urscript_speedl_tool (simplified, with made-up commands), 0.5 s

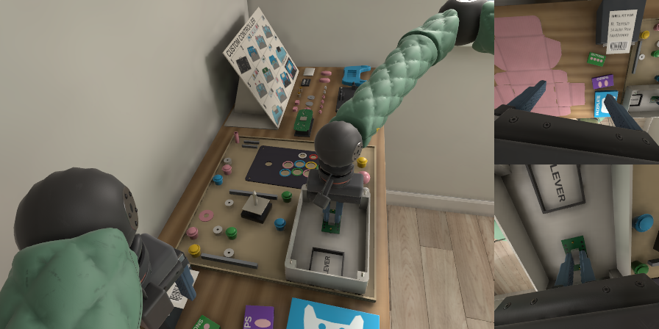R 127 613 510, 0 100 0, -96 0 27, 13. L -158 404 177, 0 100 0, 53 0 85, 110. Base. Camera 1447, -7 65 76, 99 11 0

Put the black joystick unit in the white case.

right: speedl(in_tool([0.000, 0.000, -0.016, 0.00, 0.00, 0.00]), a=5)
right: rq_move(199)
left: speedl(in_tool([0.000, 0.000, 0.000, 0.00, 0.00, 0.00]), a=5)
left: rq_move(0)
set_base([0.000, 0.000, 0.000])
